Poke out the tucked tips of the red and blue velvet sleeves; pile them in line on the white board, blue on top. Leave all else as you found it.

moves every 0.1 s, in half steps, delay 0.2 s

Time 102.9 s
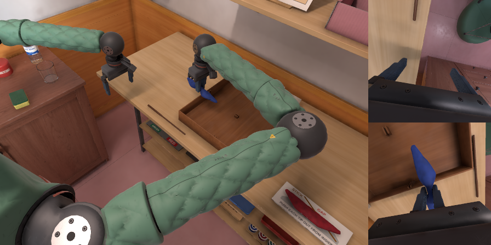C550 R528687451500600500422500438016e575617334 L436687459497600503430500429110e312632470

R568496395e530518399
R568498395e524518401
R571498395
R568496398499498498500
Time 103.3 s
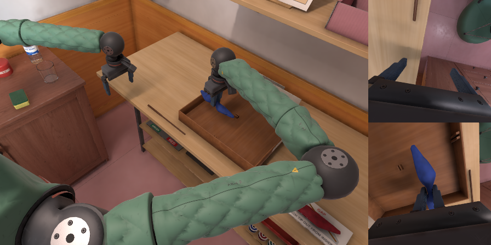C550 R542687430500600500422500437016e582620309 L436687458497600503430500429110e313633470

R570496396
R567496396
R567496396498498501500e502526397
R568496398e497524400
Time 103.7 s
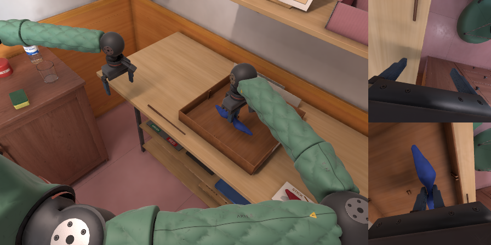C550 R557686409500600500423500436016e585625285 L436687458497600503430500429110e312633470

R570496396e492526396
R566498399499498498500e488530401
R568496398e484532409
R570496396e480530407
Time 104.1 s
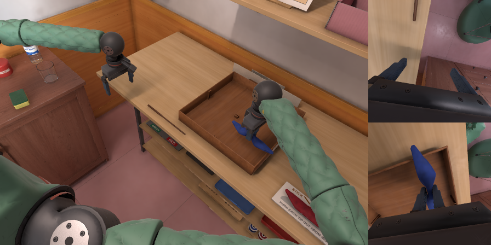C550 R572687388500600500424500435016e583631261 L436687458497600503430500429110e312633470

R566496399500498500500
R568498395
R566502399
R564508403499498498500
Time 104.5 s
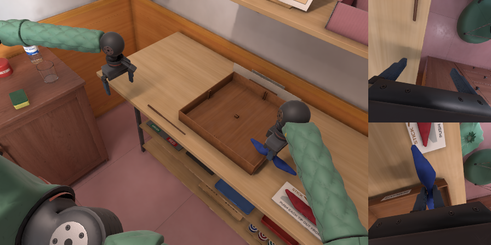C550 R587687366500600500425500434016e578639239 L436687458497600503430500429110e312633470

R564528405
R560546410
R562546407e468530442
R561532405500498500500
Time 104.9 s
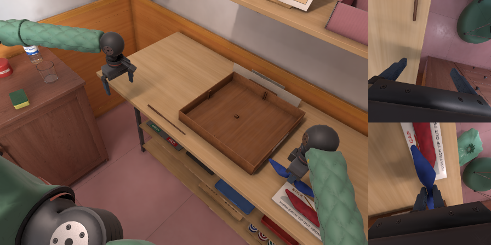C550 R600692346500600500425500434016e570646223 L436687458497600503430500429110e312633470

R551514422
R537504441
R518496470
hold
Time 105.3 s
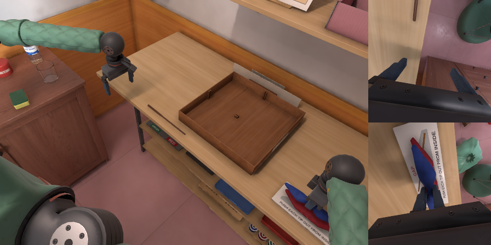C550 R611698330499600500426500433016e564651213 L436687458497600503430500429110e312633470

hold
hold
hold
hold
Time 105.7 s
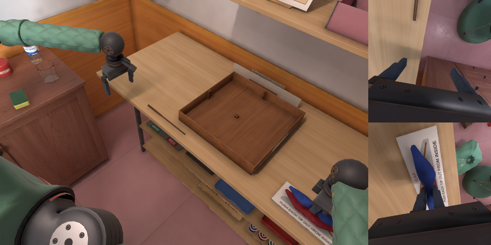C550 R612697329500600500426500433016e563651212 L436687459497600503430500429110e312633470

R496496501
R494494502
hold
hold
hold
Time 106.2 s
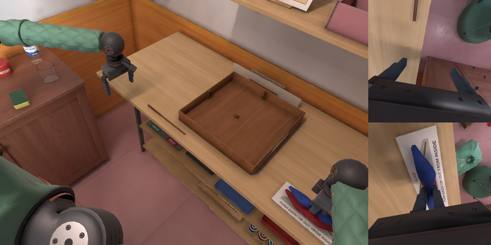C550 R612697329500600500426500433016e563651212 L436687458497600503430500429110e312633470

R499504498
R500514500500498500500
R500522500
R500526500
R499522498
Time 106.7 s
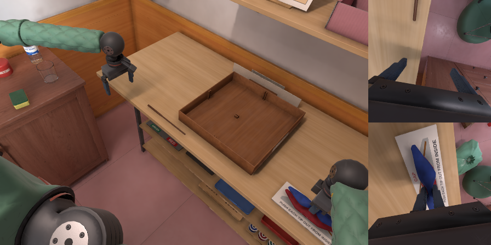C550 R612700329500600500426500432016e564650212 L436687458497600503430500429110e312633470

R499512498
R497504499e506502508
Re506504508
hold
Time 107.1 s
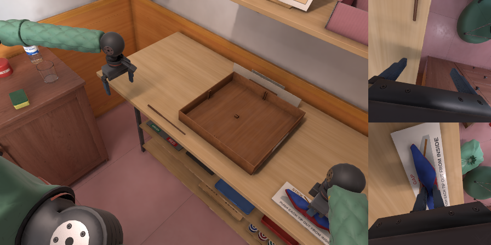C550 R612704329500600500426500432016e563650212 L436687458497600503430500429110e312633470

hold
R499496498500500500540
R499496498500500500540
R497496499500500500540
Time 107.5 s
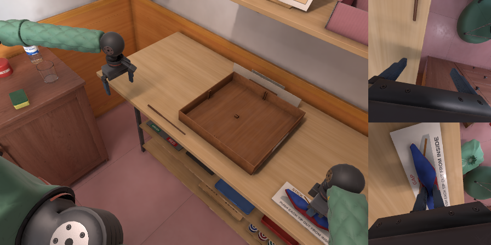C550 R612704329500600500426500432016e563651212 L436687458497600503430500429110e312633470

R497496499500500500540
R497496499499500498540
R497496499499500498540
R497496499500500500529
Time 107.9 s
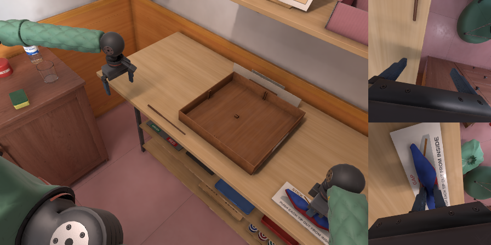C550 R612704329500600500426500432041e564651212 L436687458497600503430500429110e312633470

hold
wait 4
R497494499
R497484499
R497470499500500500540
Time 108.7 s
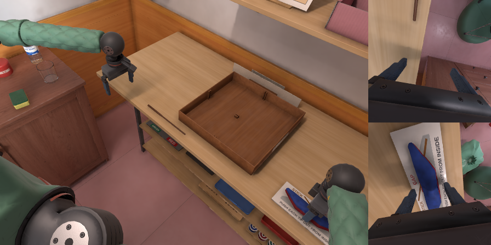C550 R612704329500600500426499432070e564651213 L436687458497600503430500429110e312633470

R494450502
R487436509
R474440525
R461456542
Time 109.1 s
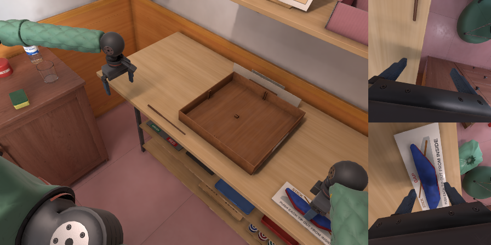C550 R612697330500600500426499432091e564650213 L436687458497600503430500429110e312633470

R450466551
R449472552
R458476541
R467482530
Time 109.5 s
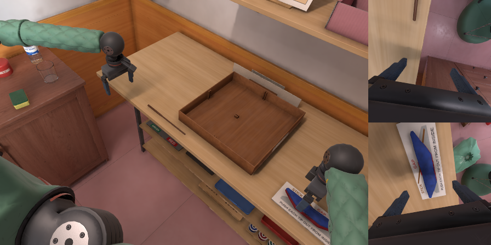C550 R604689338500600499426499432110e568647219 L436687459497600503430500429110e312633470

R481490515
hold
hold
hold
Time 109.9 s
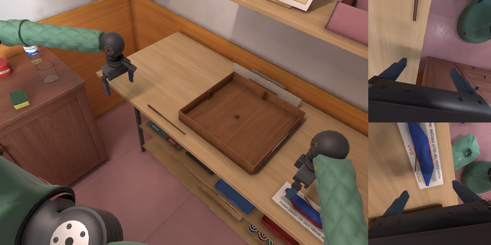C550 R599687344500600499426499432110e570646222 L436687458497600503430500429110e312633470

hold
hold
hold
hold
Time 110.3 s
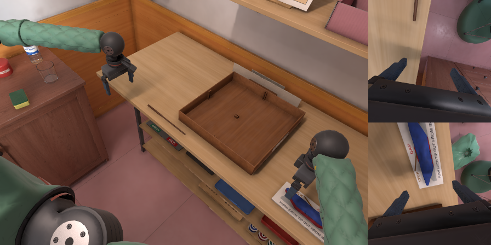C550 R599687344500600499426499432110e570646222 L436687458497600503430500429110e312633470

hold
hold
hold
hold
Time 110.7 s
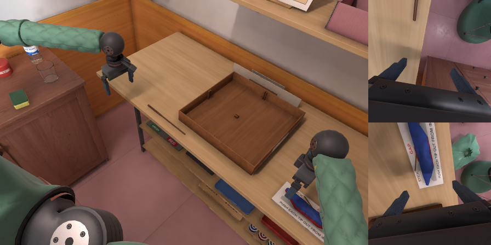C550 R599687344500600499426499432110e570646222 L436687458497600503430500429110e312633470

done
